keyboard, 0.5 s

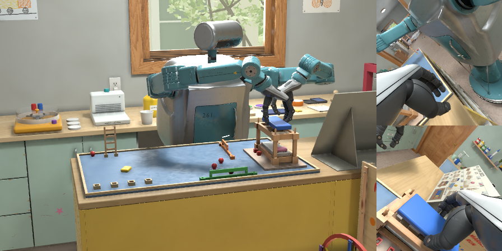R 314 436 1848, 0 100 -1, 98 0 20, 53, tips 15 11 124, 24 79 125, 7 79 125. L 387 470 2145, 0 100 0, 99 0 17, 22, tips 15 -28 124, 23 -65 125, 6 -65 125. Base. Camera 591, 0 24 97, 100 1 0

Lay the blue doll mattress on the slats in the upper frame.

R> f12 x15
